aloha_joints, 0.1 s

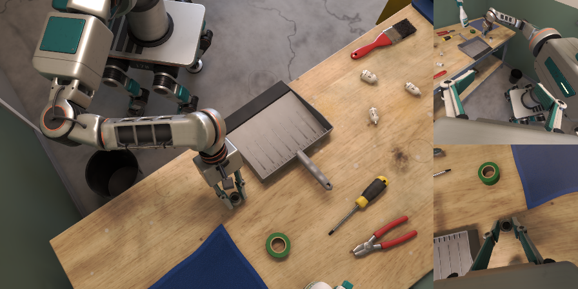R joints -10 81 28 102 -150 102 21, 508 -721 30, 32 -33 -89, -71 -70 0, 32. L joints 93 29 -36 98 -93 114 -61, 450 63 361, -25 -78 -57, -95 30 1, 144. Torso joints 217. Camera 540 -928 1038, -10 32 -94, 98 18 -4
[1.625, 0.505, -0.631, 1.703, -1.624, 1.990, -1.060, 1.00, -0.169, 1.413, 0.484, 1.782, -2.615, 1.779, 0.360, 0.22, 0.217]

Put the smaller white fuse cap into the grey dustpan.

[1.625, 0.506, -0.630, 1.703, -1.624, 1.990, -1.060, 1.00, -0.168, 1.422, 0.498, 1.782, -2.613, 1.797, 0.349, 0.00, 0.217]
